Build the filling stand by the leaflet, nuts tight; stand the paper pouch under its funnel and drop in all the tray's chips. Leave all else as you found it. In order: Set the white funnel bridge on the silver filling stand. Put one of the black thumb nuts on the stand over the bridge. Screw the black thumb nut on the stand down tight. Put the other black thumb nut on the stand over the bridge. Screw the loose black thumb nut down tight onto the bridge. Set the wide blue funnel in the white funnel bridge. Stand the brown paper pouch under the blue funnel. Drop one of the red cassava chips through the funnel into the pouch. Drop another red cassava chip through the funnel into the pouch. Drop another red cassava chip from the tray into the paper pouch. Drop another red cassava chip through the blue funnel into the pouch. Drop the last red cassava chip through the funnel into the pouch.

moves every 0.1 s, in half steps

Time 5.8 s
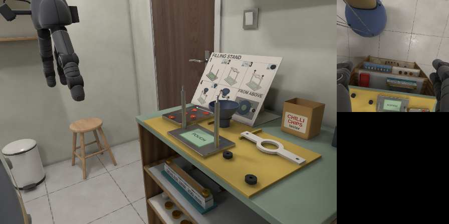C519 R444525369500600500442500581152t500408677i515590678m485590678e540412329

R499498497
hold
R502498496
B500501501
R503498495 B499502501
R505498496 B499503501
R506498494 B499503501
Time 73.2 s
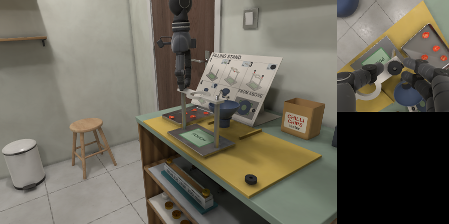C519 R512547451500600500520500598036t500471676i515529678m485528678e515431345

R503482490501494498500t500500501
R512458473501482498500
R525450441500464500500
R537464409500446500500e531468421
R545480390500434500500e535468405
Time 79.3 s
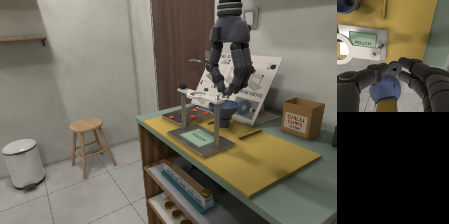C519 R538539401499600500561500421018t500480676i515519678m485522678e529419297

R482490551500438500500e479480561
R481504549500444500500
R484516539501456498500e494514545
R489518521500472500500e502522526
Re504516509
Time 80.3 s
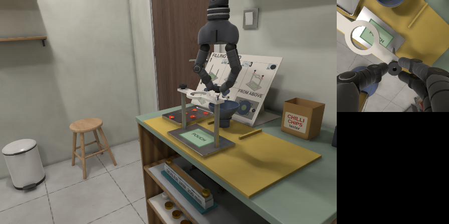C519 R534541412500600499590500456018t500480676i515519678m485522678e526417309

R497504505
R495506504
R496504503501500498500
R496502500
R496498500
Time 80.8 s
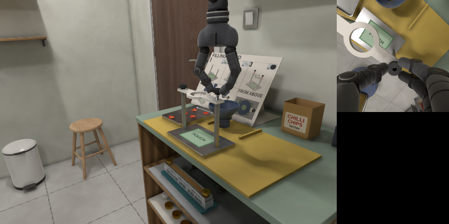C519 R534543413500600499590499456018t500480676i515519678m485522678e526418310

hold
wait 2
R496498498
R496500498
R496504498500502500500
R496506498
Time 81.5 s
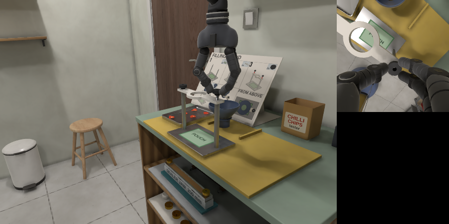C519 R534544413500600499590500456018t500480676i515519678m485522678e526419310

R496506498
R498506499
R497506501
R496506500
R496504500
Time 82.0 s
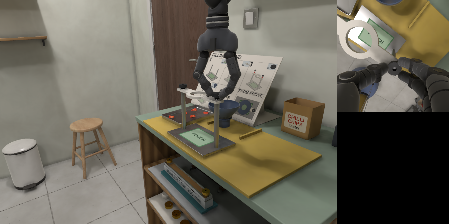C519 R534546412500600499590500456018t500480676i515519678m485522678e526420311

hold
hold
R497498501502540501500
R497498501502582501500t500509497i500491497m500492498
R498498499501596503500
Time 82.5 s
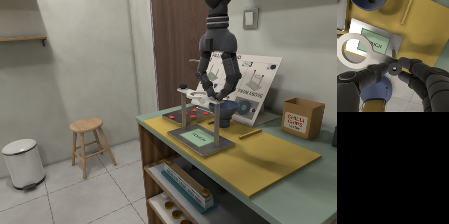C519 R534546413500600500566500425018t500480676i515519678m485522678e528423310

R498498499499598502500i500492497
R498498499500598500500e509526500
R498498499500598500500m500493498
R498498499500600500500
R498498499500598500500
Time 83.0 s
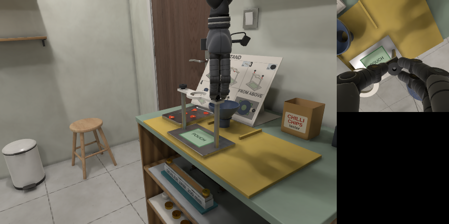C519 R535546413500600500480500402018t500480677i515519678m485521678e531430308

R497498496500598500500e509526496
R497498496502598501500
R497498496502598501500
R497498496500598500500e507526499
R497498496500598500500
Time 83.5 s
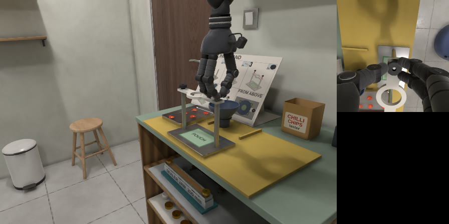C519 R535546412500600500410500456018t500479677i515519677m485521678e533436306

R497498496499596502500
R496498495499596502500e505522498
R496498495500598500500
R496498495500598500500
R494498494500596500500i500494498e504522500
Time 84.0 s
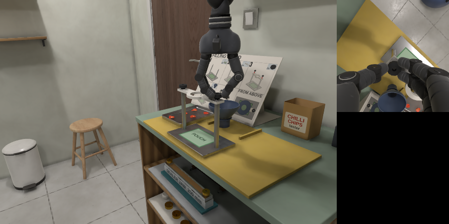C519 R535546411500600501411500545018t500480677i515518677m485521678e535442304

R494498494500594500500e503514499
R493498496500590500500e500502500
R493498496499588502500e497492505
R493498496499588502500e498498508
R493498496500588500500e502512505
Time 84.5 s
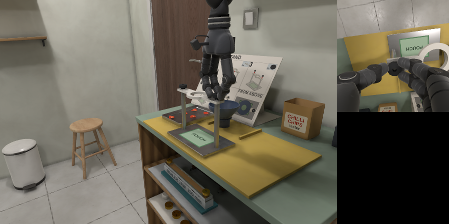C519 R535546411500600500475500597017t500480676i515519677m485522678e535441304

R492498498500592500500e504520502
R494498499500592500500e499502506
R494498499500588500500e496490507
R494498499500584500500
R494498499500558500500
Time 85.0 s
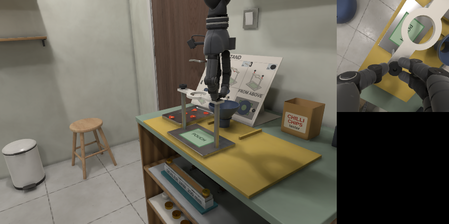C519 R534546411501600500553500585017t500481676i515519678m485522678e535442305

hold
hold
hold
R496496498500500500500t500507497m500491497
hold
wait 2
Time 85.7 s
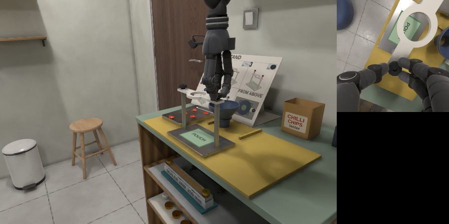C519 R534546411501600500557499582017t500481676i515519678m485522678e535443305

R496498498500496500500t500505498i500495499m500494498e498496504
R496498498499492502500t500502500i500499500m500498500e496488507
R497496496499484502500t500499500i500501500m500501500e494482506
R499496497500472500500t500498500i500502500m500502500
R499496497500444500500t500497500i500503500m500503500
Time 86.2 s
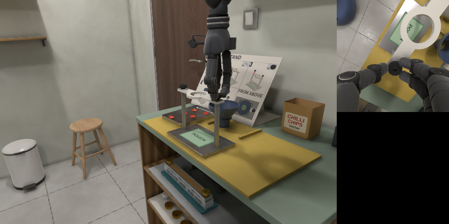C519 R534546411500600500547500588021t500479677i515522678m485524678e534439305

R500494500500416500500t500495500i500504500m500504500
R500496500499404497500t500494500i500504500m500504500
R498496499499402497500m500501500
R497496501500402500500e495486504
R499496502500402500500
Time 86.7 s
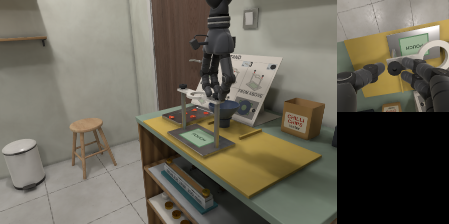C519 R535546411500600500464500593032t500472677i515527678m485528678e533435305

R500496500501402498500m500499500
R500496500501402498500e494484506
R497496501500402500500
R497496501498402499500e490476510
R497496501501404498500
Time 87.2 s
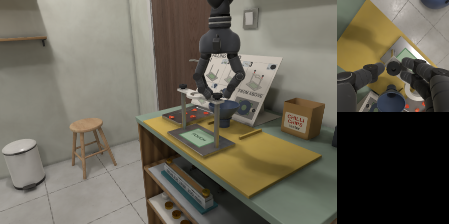C519 R535546411500600500404500527032t500472677i515527678m485527678e531429307

R496496503501404498500
R496496503500402500500e491482513
R496496503500402500500
R497496501501404498500
R496496500501404498500e488478514
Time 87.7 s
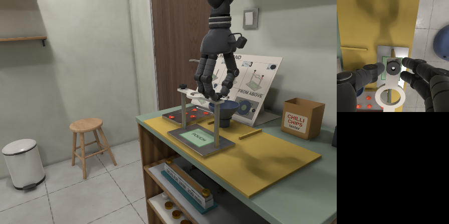C519 R535546412499600500420500440032t500472677i515527678m485527678e528423308

R495496502501402498500
R496496500501402498500
R496496498500402500500e485476515
R496496500498402499500
R495496502501402498500
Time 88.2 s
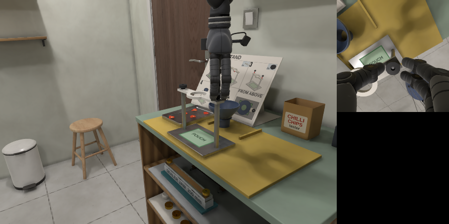C519 R535546412499600500499500400032t500472677i515527678m485527678e524415312

R494498499500422500500
R496496498500462500500
hold
hold
hold
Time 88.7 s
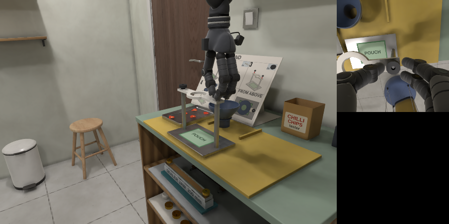C519 R534546412499600500535500406032t500472677i515527678m485527678e523413312

R496498500t500505500i500495500m500495500
R495500502500502500500e507518504
R496500503500504500500t500505500i500495500m500495500
R498498499500510500500t500505500i500495500m500495500
R498496499501524498500t500501500i500494500m500495500
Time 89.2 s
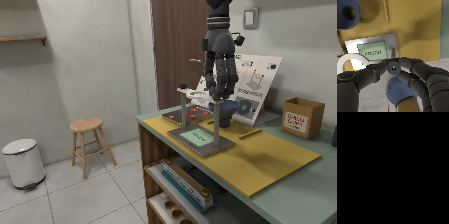C519 R534547412499600500529500404021t500477677i515521679m485521678e523414312

R497496501501540498500t500503499i500498499m500498499
R497496501500564500500t500506497i500497498m500497498
R498498499499586502500t500510496i500494497m500494497
R498498499500598500500e516534495
R498496499500600500500i500493498
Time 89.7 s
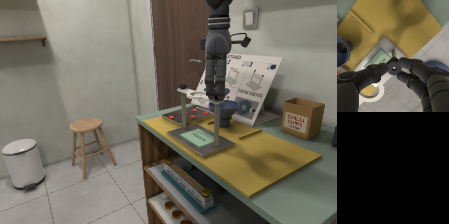C519 R535547412500600500458500409018t500479676i515520678m485519677e527420310

R499496497500600500500e512528495
R497496496500600500500
R496496498500598500500
R496496498500598500500e512530495
R497496496500596500500
